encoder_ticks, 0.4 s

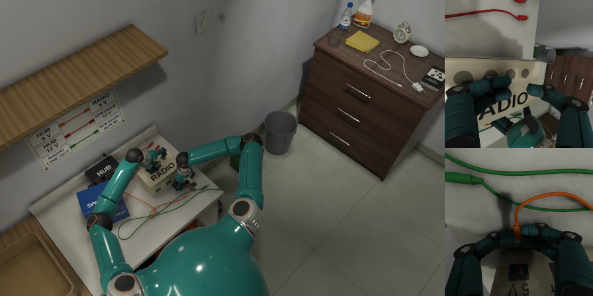R joints 98 68 -87 107 79 -66 -34, 508 -211 4, 12 2 -99, -14 99 0, 7, tips 0 -14 130, 12 10 130, -12 10 131. L joints 98 19 -52 65 -110 67 -18, 614 -161 119, 22 -53 -82, 14 -81 56, 22, tips 0 20 129, 12 -19 130, -12 -18 131. Torso joints 402. Base. Camera -381 193 1553, 50 -35 -80, -58 -82 0
3161,2825,1054,3271,2948,1299,1662,7,0,-14,130,12,10,130,-12,10,131,3164,2261,1460,2782,802,2809,1840,22,0,20,129,12,-19,130,-12,-18,131,402,0,0,2048

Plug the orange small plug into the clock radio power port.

3158,2824,1053,3269,2947,1302,1662,17,0,-19,130,12,15,129,-12,15,131,3151,2261,1458,2787,796,2795,1840,27,0,20,129,12,-19,131,-12,-30,135,401,0,0,2048
